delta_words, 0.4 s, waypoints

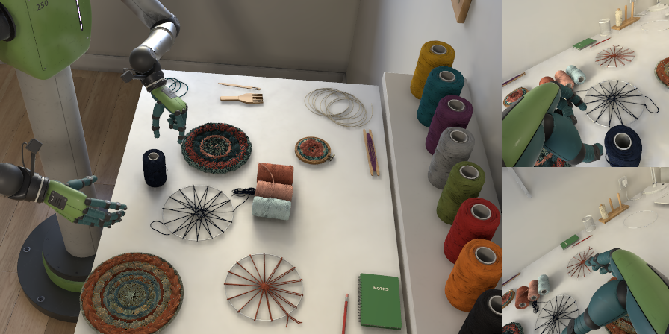R -283 1141 966, 64 50 58, 66 2 -75, 96, tips 15 -12 123, 21 106 124, 4 106 125, -13 107 122, -28 104 102. L -173 1260 1283, -6 90 -43, -90 14 41, 38, tips 15 -10 124, 15 -83 125, 6 -44 74, -10 -40 66, -21 -39 59. Camera 1408, 3 73 68, 100 -4 0

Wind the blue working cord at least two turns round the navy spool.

R right 0 L right 34 up 5 near 11 tipaway 8 cw 11 tipright 11 close 23t500484500i500519500m500500500r500500500l500500500
